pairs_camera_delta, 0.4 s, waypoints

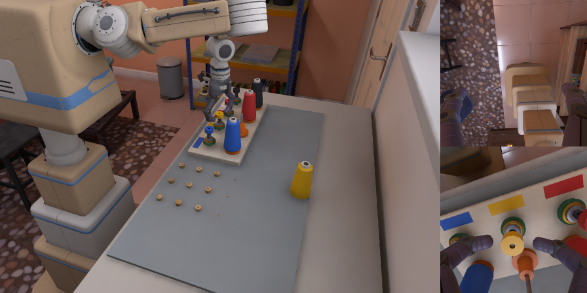R -1 -97 1035, -1 80 60, 64 -45 62, 49, tips 0 -34 131, 0 32 132. L -480 -426 1271, 0 80 60, 94 21 -27, 126, tips 0 75 146, 0 -74 147. Base. Camera 1480, 0 -80 -60

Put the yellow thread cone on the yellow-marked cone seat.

R: position x=+0 y=-7 z=-5 grip=+2 thumb thumb_x=+0 thumb_y=-2 thumb_z=+0 index index_x=+0 index_y=+2 index_z=+1 | L: position x=+0 y=+0 z=+0 rotation rx=+0.0 ry=+0.0 rz=-0.1 | base forward=-1 left=+0 turn_left=+0.0
